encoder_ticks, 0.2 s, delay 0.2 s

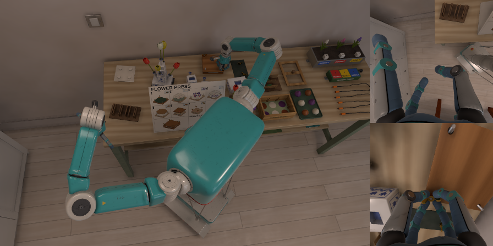R joints 43 98 -73 93 101 -59 82, 338 -602 55, -2 1 -100, 18 -98 -1, 12, tips 0 -13 123, 13 0 123, 0 12 123, -13 0 123. L joints 91 78 -47 112 -79 104 -33, 423 299 411, 33 0 -94, -1 -100 0, 24, tips 0 19 123, 94 0 110, 0 -18 123, -96 0 108. Torso joints 512. Base. Camera -118 429 1390, 26 -37 -89, -77 -64 4
2541,3169,1212,3104,3200,1378,2983,12,0,-13,123,13,0,123,0,12,123,-13,0,123,3078,2931,1508,3326,1150,3233,1678,24,0,19,123,94,0,110,0,-18,123,-96,0,108,512,0,0,2048

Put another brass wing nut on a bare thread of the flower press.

2580,3177,1174,3110,3205,1380,3552,17,0,-16,123,16,0,123,0,14,123,-15,0,123,3079,2932,1508,3325,1150,3233,1677,24,0,18,123,97,0,108,0,-19,123,-97,0,109,511,0,0,2048
